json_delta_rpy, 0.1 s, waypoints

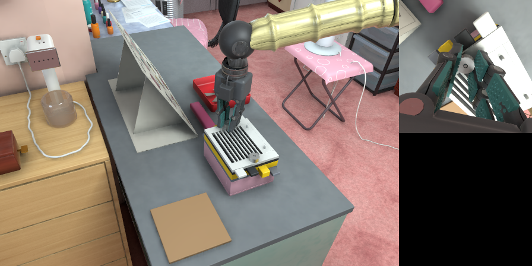R 781 -190 122, 0 1 -100, -97 -25 -1, 20. Base. Camera 331 394 705, 52 -55 -65, -71 -70 2

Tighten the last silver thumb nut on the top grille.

{"arm": {"rotation": {"roll": -0.4, "pitch": 0.3, "yaw": -38.3}, "grip": 0.00}, "base": {"forward": 0.5, "left": 0.1, "turn_left": 0.0}}
